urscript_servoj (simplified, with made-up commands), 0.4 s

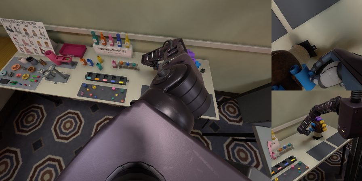R joints 33 62 -83 60 49 -79 -31, 208 -587 917, -64 -77 -2, 2 1 -100, 0, tips 13 34 104, 20 47 105, 6 47 105, -9 36 47, -18 35 43. Torso joints 854. Base. Head -51 66. Camera 87 -50 1552, 26 -31 -91, -78 -63 0
servoj([0.5720, 1.0823, -1.4440, 1.0541, 0.8489, -1.3838, -0.5331])
rq_move(254)
set_thumb([0.013, 0.034, 0.104])
set_index([0.020, 0.047, 0.105])
set_middle([0.006, 0.047, 0.105])
set_ring([-0.009, 0.036, 0.047])
set_little([-0.018, 0.035, 0.043])
set_torso([0.854])
set_base([0.000, 0.000, 0.0000])
set_head([-0.8912, 1.1517])

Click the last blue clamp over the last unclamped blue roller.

servoj([0.5578, 1.1234, -1.4056, 1.0392, 0.9538, -1.3328, -0.6350])
rq_move(255)
set_thumb([0.014, 0.052, 0.096])
set_index([0.018, 0.038, 0.101])
set_middle([0.004, 0.035, 0.099])
set_little([-0.018, 0.034, 0.043])
set_base([0.000, 0.000, -0.0002])
set_head([-0.8883, 1.1498])
